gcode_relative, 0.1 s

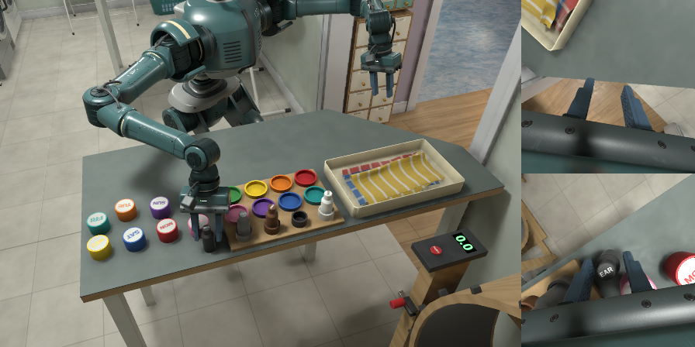R 478 -528 50, 18 -24 -95, -78 -62 0, 42. L 544 159 144, 24 -1 -97, -97 5 -25, 39. Base. Camera 1006 -916 822, -50 55 -67, 75 66 -2

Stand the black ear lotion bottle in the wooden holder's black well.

T1 G91 G1 X-0.1 Y-0.4 Z0.0 A0.0 B0.0 C0.0 S37.7
